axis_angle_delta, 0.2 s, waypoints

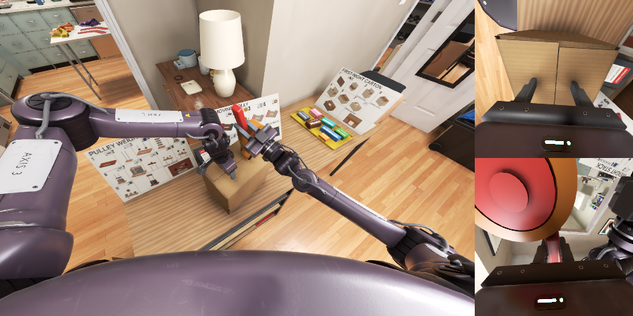R 550 -10 432, 65 72 24, -65 69 -31, 22. L 478 45 232, 11 -12 -99, 75 67 0, 69. Base. Head 0 54. Camera 127 0 811, 58 0 -81, 0 -100 0

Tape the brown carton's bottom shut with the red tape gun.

right position: 0.0 0.1 -0.3; rotation: 0.50 0.85 0.19 0.4; gripper: 0.0
left position: 0.3 0.4 0.5; rotation: 0.33 0.74 -0.59 0.3; gripper: 10.9
base: 0.0 0.0 0.0
head: -0.2 0.0
